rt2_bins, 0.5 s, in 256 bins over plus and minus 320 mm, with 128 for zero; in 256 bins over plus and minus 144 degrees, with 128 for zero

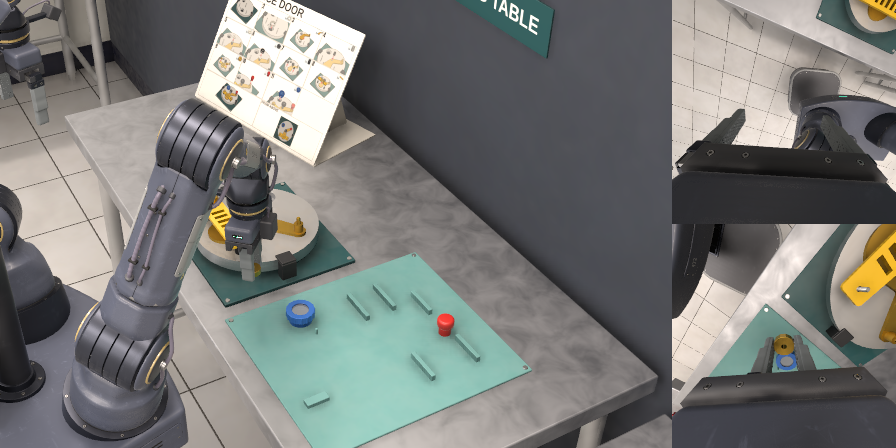R 374 -104 101, 0 -1 -100, 85 52 -1, 27. L 218 312 309, 0 0 -100, 0 -100 0, 110. Base. Camera -436 -1137 1172, 56 57 -60, 72 -70 1

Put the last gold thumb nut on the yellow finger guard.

0 142 153 135 128 128 181 206 128 128 128 128 128 128 0 128 128 128
